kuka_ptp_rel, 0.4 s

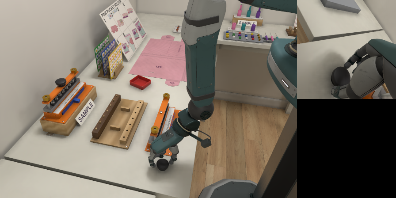R joints -16 66 122 -46 0, 461 134 823, 0 0 -100, 96 28 0, 29, tips 15 16 124, 15 77 125, 7 44 75. Torso joints 801. Base. Camera 469 657 1486, 6 -79 -60, -100 -8 0

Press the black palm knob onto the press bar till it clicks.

GRIP(8.2)
SET_thumb({thumb_x 0.2, thumb_y 5.8, thumb_z -0.4})
SET_index({index_x 0.0, index_y -8.6, index_z -0.4})
